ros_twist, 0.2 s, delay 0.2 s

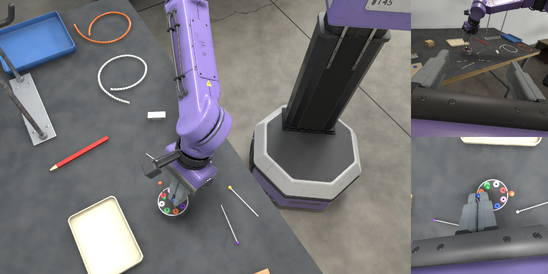R 590 -490 107, 27 -23 -93, -65 -76 0, 6. L 520 26 274, 0 -100 -7, -100 0 -1, 94. Camera 845 -414 785, -51 -4 -86, -10 100 1

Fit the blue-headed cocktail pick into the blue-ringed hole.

right_twist: {linear: {x: -0.003, y: 0.002, z: 0.089}, angular: {x: 0.00, y: 0.00, z: 0.00}}
right_gripper: {position: 0.000}
left_twist: {linear: {x: 0.000, y: 0.000, z: 0.000}, angular: {x: 0.00, y: 0.00, z: 0.00}}
left_gripper: {position: 0.094}
